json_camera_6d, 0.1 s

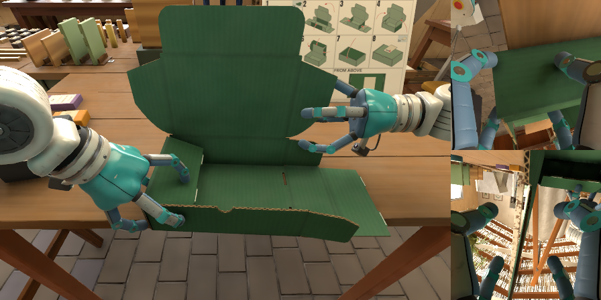R 140 -59 382, -97 -1 24, -24 5 -97, 79, tips 0 -46 124, 46 0 123, 0 46 123, -47 0 123. L -98 78 345, 43 51 74, -62 -43 65, 80, tips 0 47 123, 47 0 124, 0 -47 123, -46 0 123. Base. Head 0 42. Camera 335, 0 -74 -67
{"right": {"position": [0.140, -0.059, 0.382], "rotation": [0.005, 0.998, 0.055, -0.235, 0.055, -0.970], "gripper": 0.079, "thumb": [0.000, -0.046, 0.124], "index": [0.046, 0.000, 0.123], "middle": [0.000, 0.046, 0.123], "ring": [-0.047, 0.000, 0.123]}, "left": {"position": [-0.098, 0.078, 0.345], "rotation": [-0.655, 0.743, -0.138, -0.623, -0.428, 0.655], "gripper": 0.080, "thumb": [0.000, 0.047, 0.123], "index": [0.047, 0.000, 0.124], "middle": [0.000, -0.047, 0.123], "ring": [-0.046, 0.000, 0.123]}, "base": [0.000, 0.000, 0.000], "head": [0.000, 0.731]}

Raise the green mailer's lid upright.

{"right": {"position": [0.183, -0.060, 0.380], "rotation": [0.005, 0.998, 0.055, -0.235, 0.054, -0.970], "gripper": 0.079, "thumb": [0.000, -0.045, 0.124], "index": [0.046, 0.000, 0.123], "middle": [0.000, 0.047, 0.123], "ring": [-0.047, 0.000, 0.124]}, "left": {"position": [-0.098, 0.079, 0.345], "rotation": [-0.655, 0.742, -0.141, -0.625, -0.427, 0.654], "gripper": 0.080, "thumb": [0.000, 0.047, 0.123], "index": [0.047, 0.000, 0.124], "middle": [0.000, -0.046, 0.124], "ring": [-0.043, 0.000, 0.123]}, "base": [0.000, 0.000, 0.000], "head": [-0.001, 0.731]}
